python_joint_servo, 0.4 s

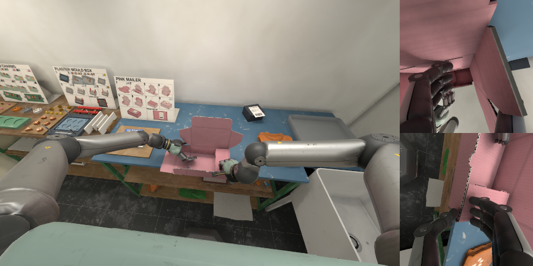R joints 76 36 -105 126 -64 -48 150, 442 -90 905, 44 14 -89, 83 31 46, 21, tips 0 -25 143, 23 14 145, 0 14 144, -23 13 143. L joints 62 44 -101 77 -15 35 -62, 559 93 864, 9 -87 -49, 96 -5 26, 53, tips 0 36 145, 23 -34 147, 0 -34 146, -23 -34 147. Torso joints 815. Base. Head 6 49. Camera 128 10 1539, 65 7 -75, 10 -99 0
right.servo_j([1.326, 0.636, -1.833, 2.200, -1.116, -0.839, 2.623])
right.gripper.move(0.021)
right.move_thumb(0.000, -0.025, 0.143)
right.move_index(0.023, 0.014, 0.145)
right.move_middle(0.000, 0.014, 0.144)
right.move_ring(-0.023, 0.013, 0.143)
left.servo_j([1.084, 0.769, -1.769, 1.349, -0.267, 0.608, -1.076])
left.gripper.move(0.053)
left.move_thumb(0.000, 0.036, 0.145)
left.move_index(0.023, -0.034, 0.147)
left.move_middle(0.000, -0.034, 0.146)
left.move_ring(-0.023, -0.034, 0.147)
torso.move(0.815)
base.move(0.000, 0.000, 0.000)
head.move(0.104, 0.854)

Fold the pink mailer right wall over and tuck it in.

right.servo_j([1.315, 0.630, -1.836, 2.163, -1.095, -0.812, 2.591])
right.gripper.move(0.041)
right.move_thumb(0.000, -0.030, 0.145)
right.move_index(0.023, 0.030, 0.147)
right.move_middle(0.000, 0.031, 0.147)
right.move_ring(-0.023, 0.031, 0.147)
left.servo_j([1.075, 0.763, -1.772, 1.336, -0.261, 0.609, -1.084])
left.gripper.move(0.050)
left.move_thumb(0.000, 0.034, 0.144)
left.move_index(0.023, -0.041, 0.148)
left.move_middle(0.000, -0.035, 0.147)
left.move_ring(-0.023, -0.035, 0.147)
torso.move(0.814)
base.move(0.000, 0.000, 0.001)
head.move(0.107, 0.854)
